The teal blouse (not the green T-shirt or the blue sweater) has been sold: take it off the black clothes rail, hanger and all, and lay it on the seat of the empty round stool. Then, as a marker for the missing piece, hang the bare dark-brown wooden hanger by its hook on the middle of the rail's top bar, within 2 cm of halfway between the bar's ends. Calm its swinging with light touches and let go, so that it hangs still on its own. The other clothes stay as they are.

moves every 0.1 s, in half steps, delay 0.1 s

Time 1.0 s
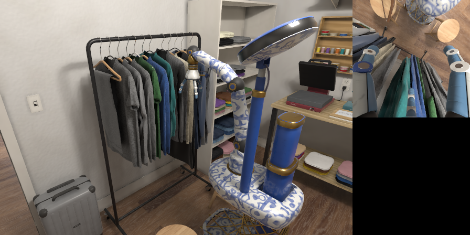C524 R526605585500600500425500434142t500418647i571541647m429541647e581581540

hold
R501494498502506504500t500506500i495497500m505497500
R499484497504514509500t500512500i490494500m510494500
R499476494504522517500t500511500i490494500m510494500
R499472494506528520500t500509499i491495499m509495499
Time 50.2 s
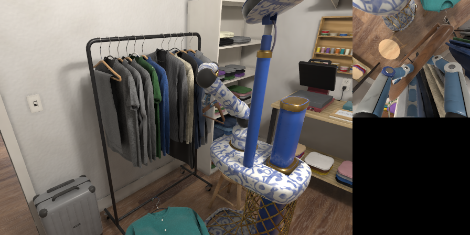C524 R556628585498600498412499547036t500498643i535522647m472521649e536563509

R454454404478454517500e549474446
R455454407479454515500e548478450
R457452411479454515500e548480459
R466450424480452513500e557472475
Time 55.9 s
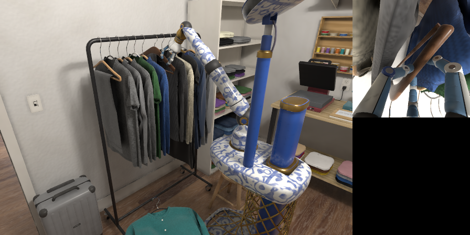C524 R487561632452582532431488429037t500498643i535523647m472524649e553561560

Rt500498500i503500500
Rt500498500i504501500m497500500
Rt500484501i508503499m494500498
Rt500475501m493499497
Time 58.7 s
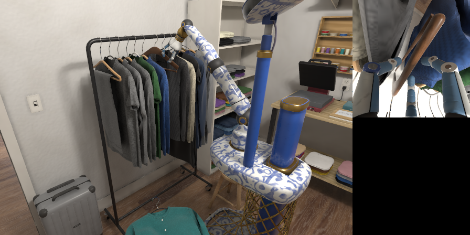C524 R488557630452581533431488429049t500468647i528516647m472516647e557559562

R519474481e509492496
R509488489
hold
hold
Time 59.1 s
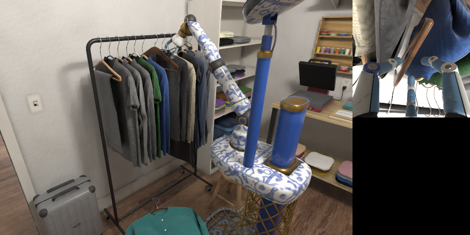C524 R492551627452581533431488429049t500468647i528516647m472516647e558559563

hold
hold
hold
R508496488
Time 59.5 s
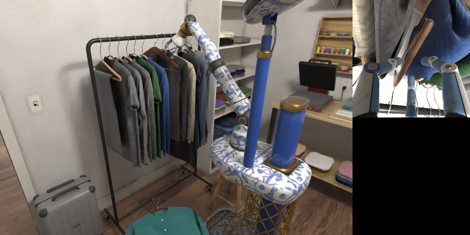C524 R492551627452581533431488429049t500468647i528516647m472516647e558559563

R522496474
R538492455
R547492452e548444407
R553494446
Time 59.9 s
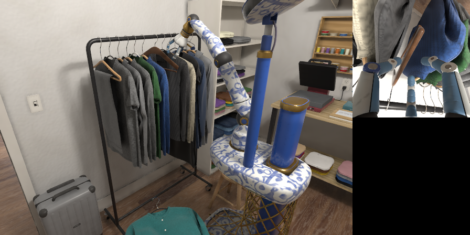C524 R497551621451581533431488428049t500468647i528516647m472516647e563549548

R558492435
R563490431
R563490436
R555494440
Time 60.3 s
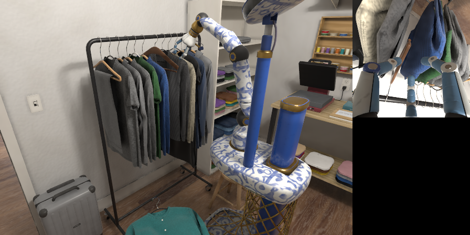C524 R509549608451581533431488429049t500468647i528516647m472516647e579540532

R549494446
R541494455
R534494465
R521496478
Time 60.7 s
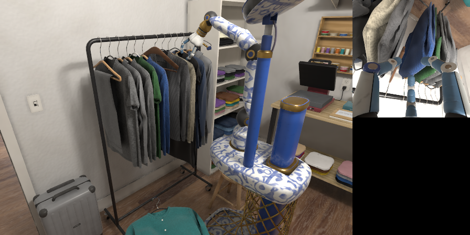C524 R518548598451581533431488429049t500468647i528516647m472516647e597537526

R509498489
hold
hold
hold
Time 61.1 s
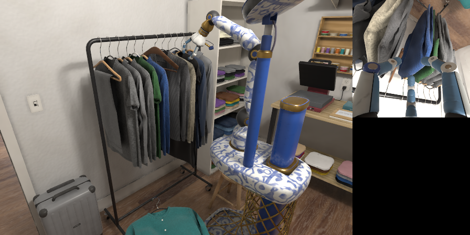C524 R520548595452581533431488429049t500468647i528516647m472516647e601538525

hold
hold
hold
hold
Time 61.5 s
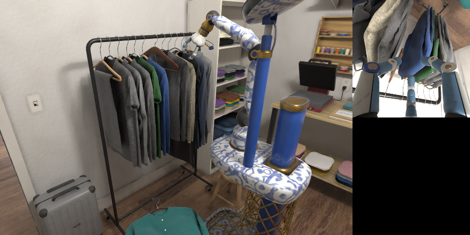C524 R520548595452581533431488429049t500468647i528516647m472516647e601538525

hold
hold
hold
hold
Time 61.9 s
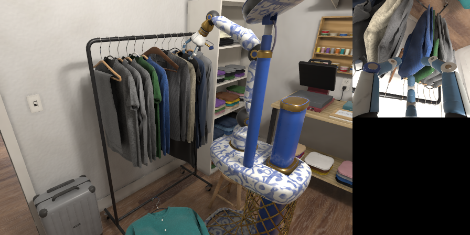C524 R520548595452581533431488429049t500468647i528516647m472516647e601538525

done
